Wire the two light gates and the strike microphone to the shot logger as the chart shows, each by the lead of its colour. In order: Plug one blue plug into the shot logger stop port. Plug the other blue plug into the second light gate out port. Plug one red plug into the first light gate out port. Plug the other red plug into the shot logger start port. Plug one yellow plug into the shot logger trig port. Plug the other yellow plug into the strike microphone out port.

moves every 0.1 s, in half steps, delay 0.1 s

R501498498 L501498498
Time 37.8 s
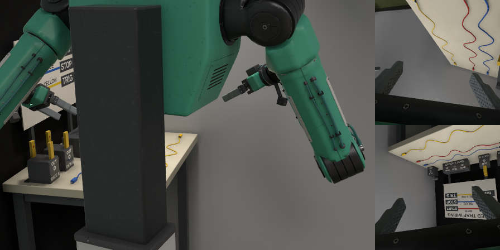C516 R534586637434550556441512420110e586602526 L402599625572558539436532570110e369585512

R499494497 L501494498
R499480497e500482500 L499480497e500482500
R500464496e500464500 L500464496e501464498
R500450496e502456501 L500452496e500456500
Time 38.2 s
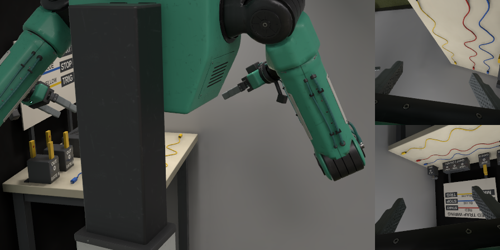C516 R534583638434550556441512420110e586600526 L402596626572558539436532570110e369584513

R500450496e502456504 L502448497e496458502
R501452498e502458504 L501450498e496458502
R501456498e499458502 L501456498e499460502
R501460498e498460499 L499462497e502460501
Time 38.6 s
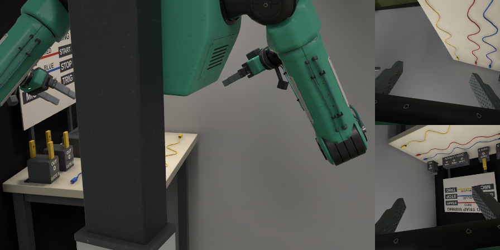C516 R534573637434550556441512420110e586591526 L402586625572558539436532570110e368575513

R502470497e497462493 L499470497e506462499
R500486496e497478493 Le506478499
hold
hold
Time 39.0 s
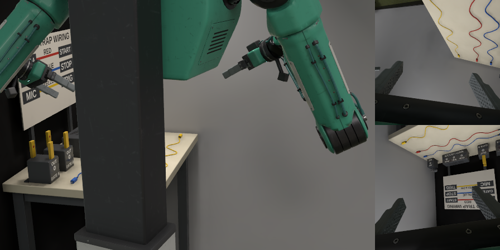C516 R534568637434550556441512420110e586583525 L402582625572558539436532570110e369567512

L501496498
hold
R499494497502500501500 L502496497
R493476488507496512500 L505498492505506503500
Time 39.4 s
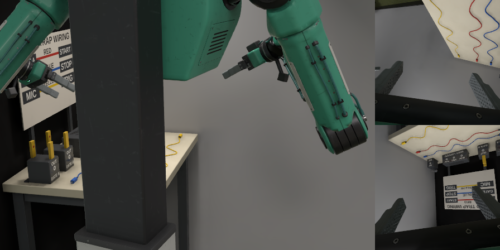C516 R534568637434550556441512420110e586583526 L402581626572558539436532570110e369567513

R486456477512494522500 L510502488508512505500
R483436468515492533500 L515504484512516508500
R481424459519492541500 L519506481512518510500
R487418454519494548500e457528460 L521510482514520511500
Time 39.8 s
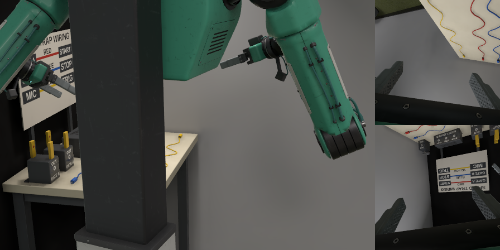C516 R531558633424532556443508418110e584585522 L405582623572559537441524577110e369567512

R493414448519496552500e444532457 L523512482517524511500
R504416446518498554500e437530453 L525512483519526512500
R515422443514502556500e431528449 L526512486519526515500
R527432443509506556500e426524445 L525512487519526515500
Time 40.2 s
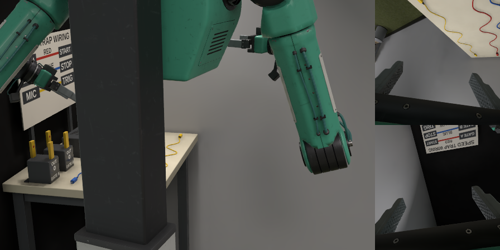C516 R530540622418494556444498417110e573591513 L410585620573561531455509589110e370567511

R534442446504508557500e420522444 L526512488521526516500
R542452449499508557500e415516443 L527512491521526516500
R548462450497510557500e415512443 L526512493521526516495
R552474452492512557500 L524510496521526516500
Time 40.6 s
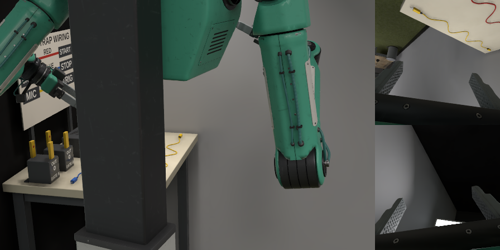C516 R538529611431461561444475421110e557596500 L416588619571565527473490596110e369567512

R554486456488512556494 L525510497519524515495
R556496460486512555500 L524510499521524516500
R557506463484512554495 L525510502521524516495
R556518465481510552500 L527510503520524517500
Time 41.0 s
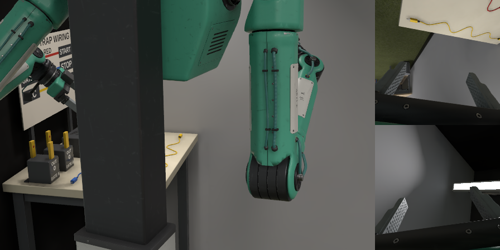C516 R550527602457444571453447429098e541596487 L421591619568569524494473596095e367567514

R555526466478510553495 L526510504520524517494
R552534467477510552500 L525508506520526517500
R549540467477510552495 L525508506520524517495
R545548470475510550500e459470438 L526508507521524518500
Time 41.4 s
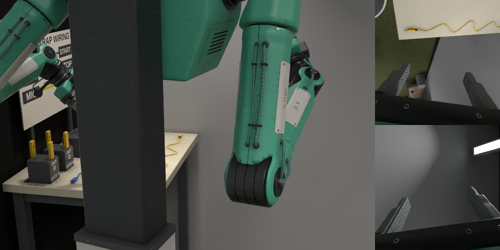C516 R561533595485446582475422443088e529592473 L426593620563574523516459590084e365568519

R541554469474510548496e470468436 L527508510520524517494
R537558469474510548500e485466431 L526506512520524517500
R532562468475510550495e502462426 L526506512520524517494
R526568467473510549500e519460422 L529506511520524517500
